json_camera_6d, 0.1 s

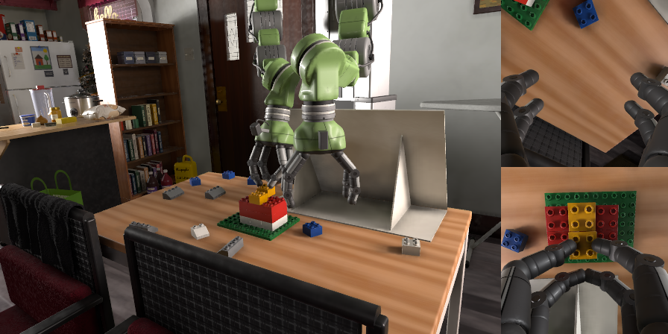R 46 37 869, -11 99 7, -79 -13 60, 16, tips 18 -16 145, 18 16 146, -18 5 141, -18 -5 141. L 133 57 691, 6 96 26, 100 -6 0, 100, tips 18 58 147, 18 -58 147, -18 -57 147, -18 58 146. Base. Camera 358, -6 -97 -25
{"right": {"position": [0.046, 0.037, 0.869], "rotation": [-0.603, -0.014, -0.797, -0.790, -0.131, 0.600], "gripper": 0.016, "thumb": [0.018, -0.016, 0.145], "index": [0.018, 0.016, 0.146], "middle": [-0.018, 0.005, 0.141], "ring": [-0.018, -0.005, 0.141]}, "left": {"position": [0.133, 0.057, 0.691], "rotation": [-0.011, -0.259, 0.966, 0.998, -0.062, -0.005], "gripper": 0.100, "thumb": [0.018, 0.058, 0.147], "index": [0.018, -0.058, 0.147], "middle": [-0.018, -0.057, 0.147], "ring": [-0.018, 0.058, 0.146]}, "base": [0.000, 0.000, 0.000]}

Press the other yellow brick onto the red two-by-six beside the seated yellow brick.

{"right": {"position": [0.047, 0.043, 0.871], "rotation": [-0.603, -0.015, -0.798, -0.790, -0.131, 0.599], "gripper": 0.001, "thumb": [0.018, 0.013, 0.129], "index": [0.018, -0.025, 0.118], "middle": [-0.018, -0.022, 0.123], "ring": [-0.018, 0.022, 0.123]}, "left": {"position": [0.134, 0.057, 0.691], "rotation": [-0.011, -0.259, 0.966, 0.998, -0.062, -0.005], "gripper": 0.100, "thumb": [0.018, 0.058, 0.147], "index": [0.018, -0.059, 0.146], "middle": [-0.018, -0.058, 0.147], "ring": [-0.018, 0.058, 0.146]}, "base": [0.000, 0.000, 0.000]}
